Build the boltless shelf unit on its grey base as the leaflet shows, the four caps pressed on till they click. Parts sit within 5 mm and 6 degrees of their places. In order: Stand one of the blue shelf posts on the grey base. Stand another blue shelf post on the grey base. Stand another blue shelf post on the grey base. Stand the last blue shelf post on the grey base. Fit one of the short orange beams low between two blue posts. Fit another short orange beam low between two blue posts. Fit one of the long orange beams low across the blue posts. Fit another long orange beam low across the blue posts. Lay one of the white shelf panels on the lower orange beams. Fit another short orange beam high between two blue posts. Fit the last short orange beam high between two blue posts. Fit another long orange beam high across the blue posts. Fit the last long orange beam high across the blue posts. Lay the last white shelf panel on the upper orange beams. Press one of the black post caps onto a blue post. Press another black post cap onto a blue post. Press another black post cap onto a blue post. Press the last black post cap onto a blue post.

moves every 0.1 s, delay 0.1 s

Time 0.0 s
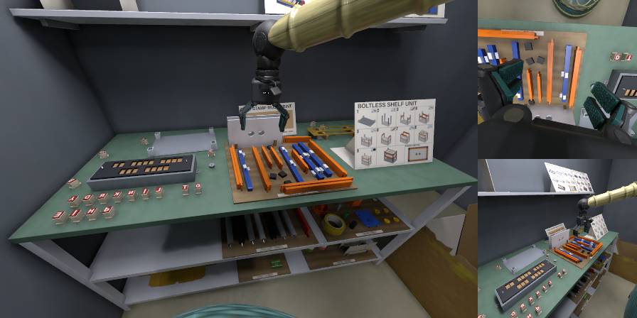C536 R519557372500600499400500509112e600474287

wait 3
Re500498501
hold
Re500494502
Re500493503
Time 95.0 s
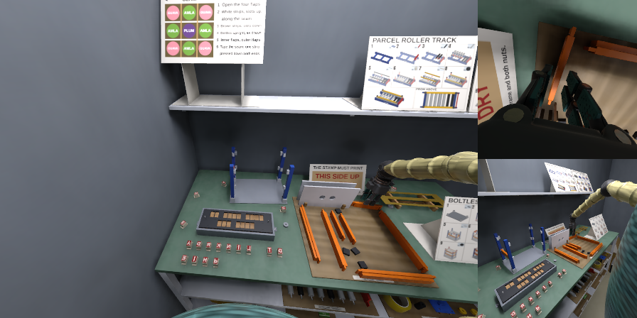C536 R686684402499600500482500402029e652557310

hold
R499499500
R498498500
hold
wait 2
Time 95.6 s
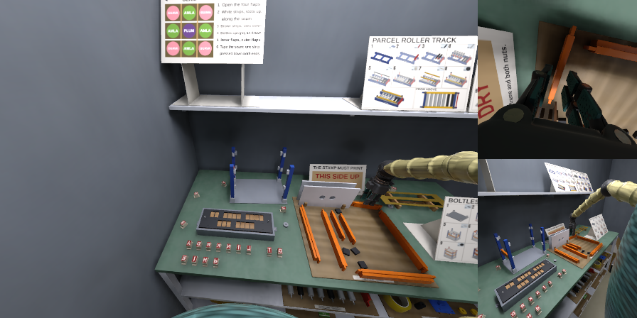C536 R686684402499600500482500402029e652556310

R499508499
R499516499
R499520499
R499517500
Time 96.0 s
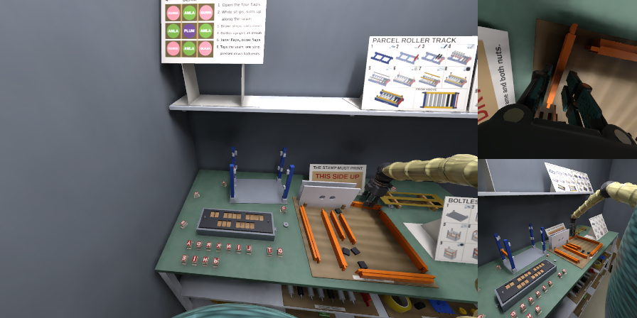C536 R686688402499600500482500402029e652559311

R499510500
hold
hold
R499499499500500500471
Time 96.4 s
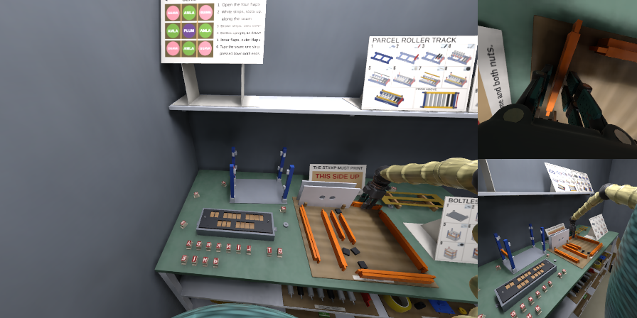C536 R686692402499600500482500402029e652562312

hold
R500500500
hold
hold
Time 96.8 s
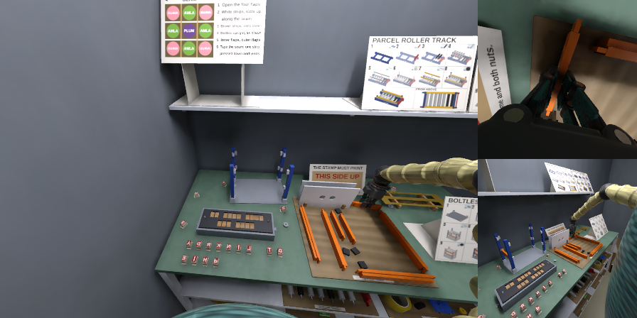C536 R686692402499600500482500402012e652562312

hold
R499489500
R499475500
R499455499
R499440499
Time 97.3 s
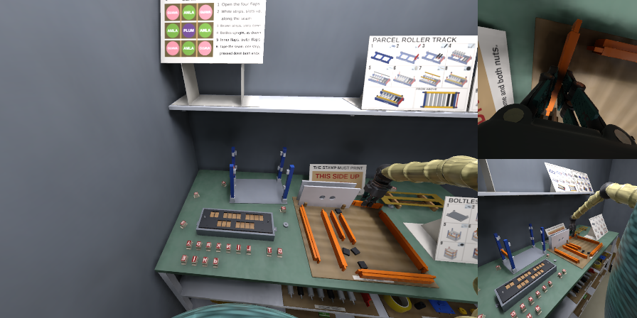C536 R686688402499600500482500402012e652559310

R499420500e507458475
R497407499e508455469
R491402496499497500500e510458464
R482408492499492500500
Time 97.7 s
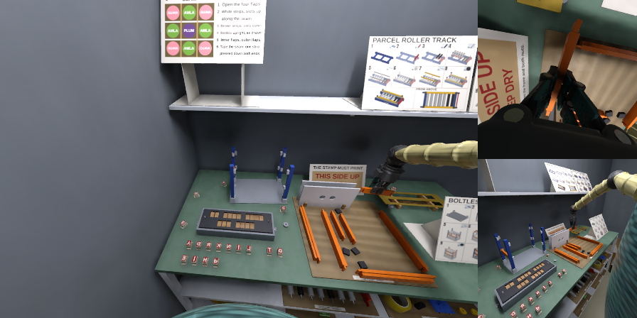C536 R686657402499600501482501402012e656541300

R466437486499485500500
R451472481499478500500
R441501482499473500500
R438517487499472501500
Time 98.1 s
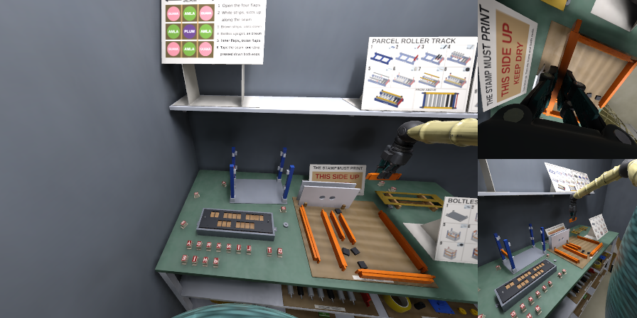C536 R673630397500600501503501400012e658527286

R437522493499472501500
R434520498499471501500
R433513505500471501500
R433507512500471501500
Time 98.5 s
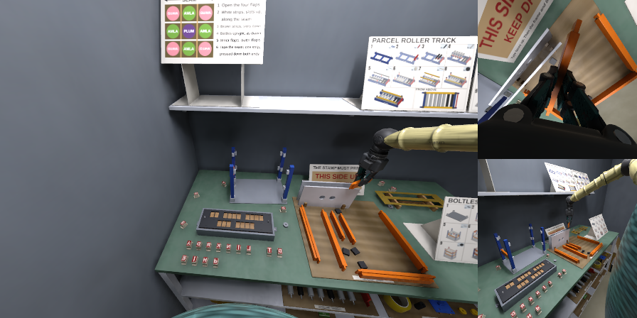C536 R646638393500600500544500410012e657525286

R435503521500471500500
R438502529500471500500
R442503534500472501500
R444505538500473501500
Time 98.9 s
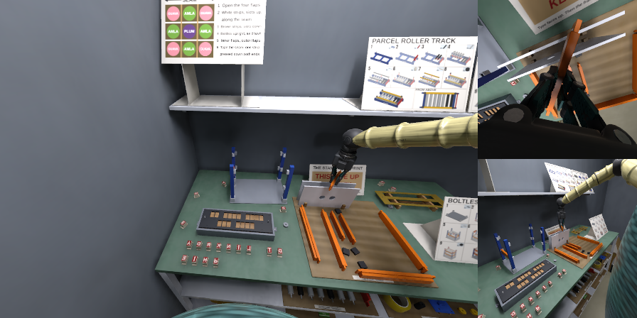C536 R619640401500600499577500436012e648525299

R448510541501474501500
R452516544501475500500
R456522546501476500500
R458526545501477500500
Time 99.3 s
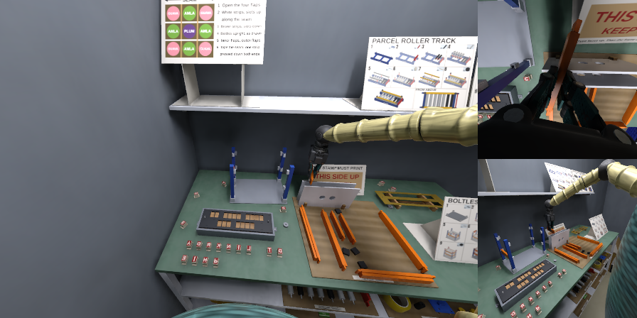C536 R597645418500600499596500471012e635532318

R460525535501483501500
R462520522501489500500
R471512511502495500500
R480506503
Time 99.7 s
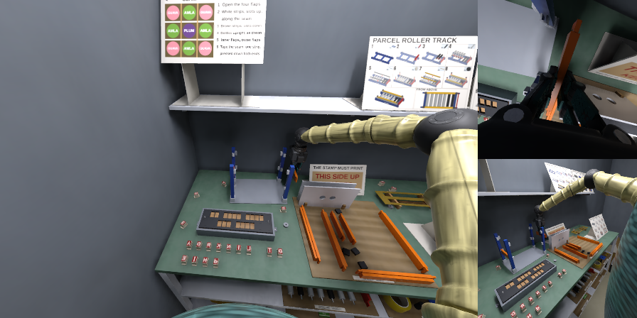C536 R580655433499600498600501497012e620544333

R491502500
R498501500500500500500
hold
R500499500
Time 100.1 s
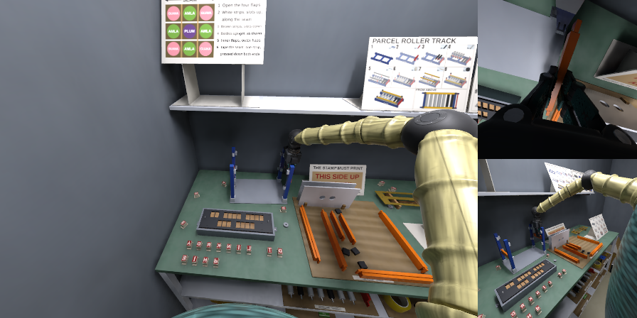C536 R575657434499600500600501498012e618545336

hold
hold
hold
hold
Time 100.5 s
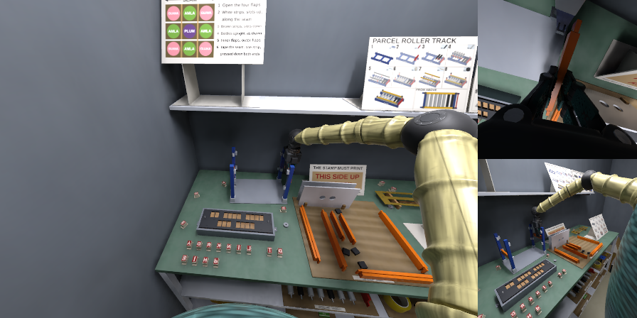C536 R575657434499600500600501498012e618545335

hold
hold
hold
R500500499
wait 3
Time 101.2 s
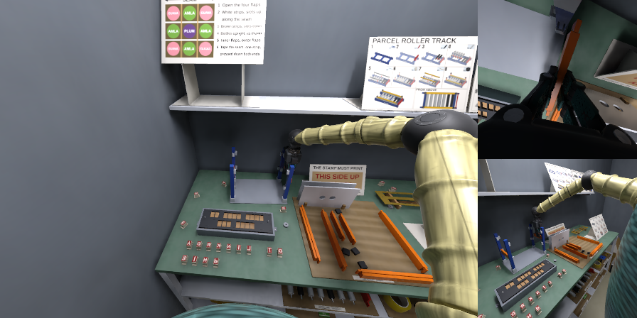C536 R575657434499600500600501498012e618545335

R499499499500499500500
R498500498500498500500e498497500
R497500497500496500500
R496500498500495500500
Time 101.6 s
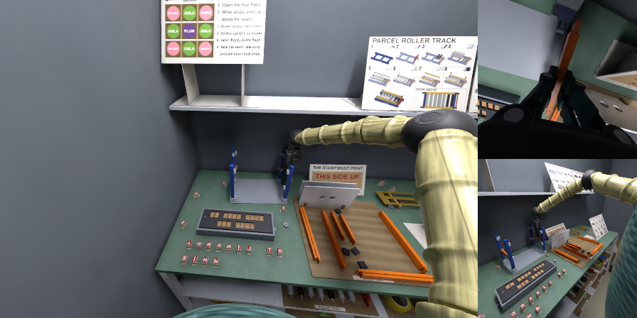C536 R575657433499600500600501500012e617544335

R496500501500495500500
R496501503500496500500
R496501504
R495500502500502500500
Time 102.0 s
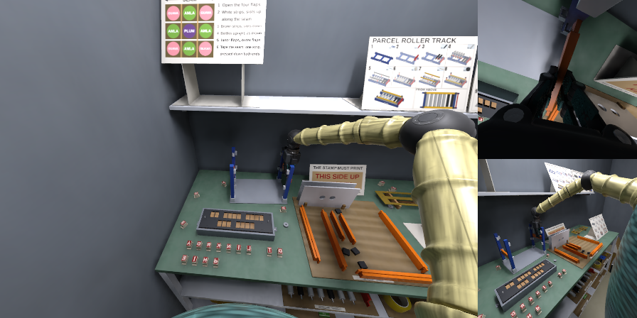C536 R573658434499600500600501507012e617545336

R494500500500504500500
R494500499500505500500
R494500498500505500500
R496502498500504500500
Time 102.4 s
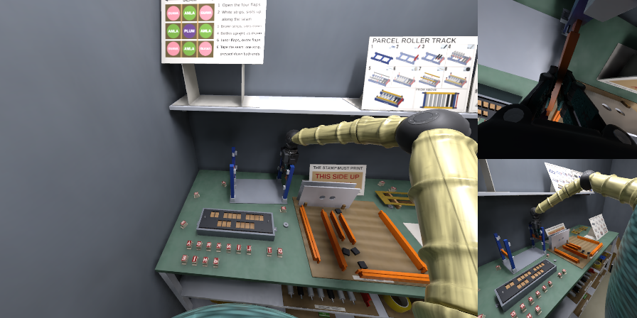C536 R571658434499600499600501501012e615545337

R498504499
R499505500
R499505500
R499505500
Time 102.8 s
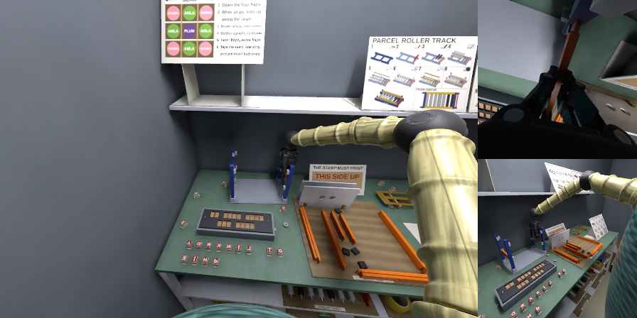C536 R570660434499600499600501498012e615545337

R500505499
R500505499
R500505500
R500505500
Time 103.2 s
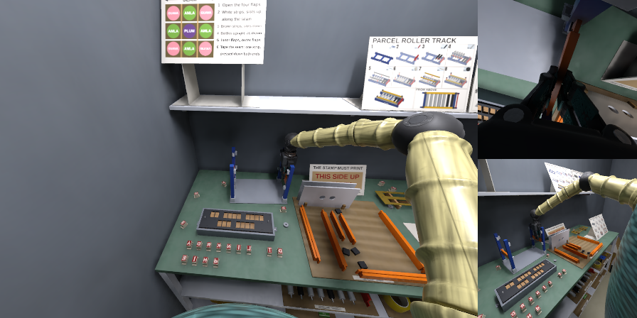C536 R570662434499600499600501498012e615547338

R499505500
R499504500
R500504500
R500504500
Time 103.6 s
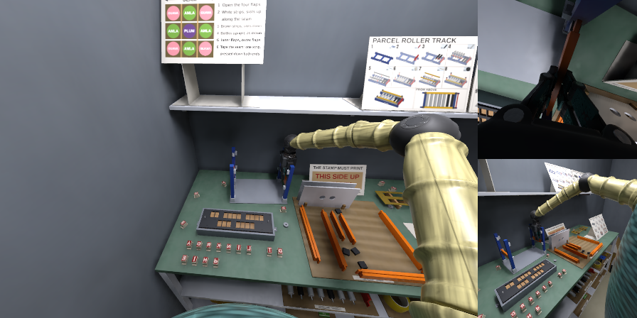C536 R570665434499600499600501498012e614548338

hold
hold
hold
R499501499500500500514
R500500499
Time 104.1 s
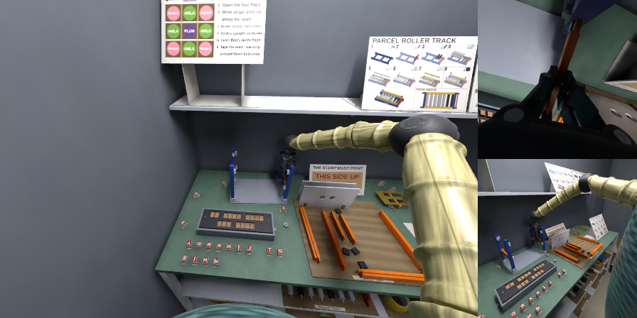C536 R570665434499600500600501498012e614549339

R500499500
hold
R499498500
hold
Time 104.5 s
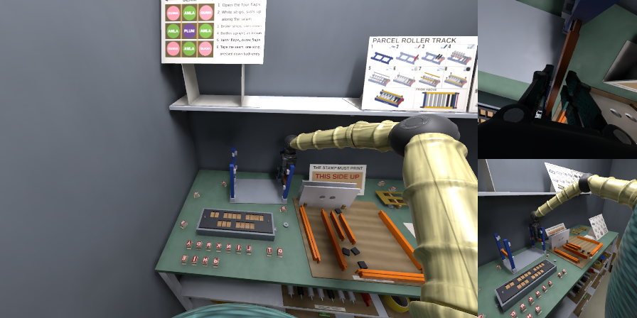C536 R570665434499600499600501498026e614549339

hold
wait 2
R500489499
R504478498500500500504
R517471492
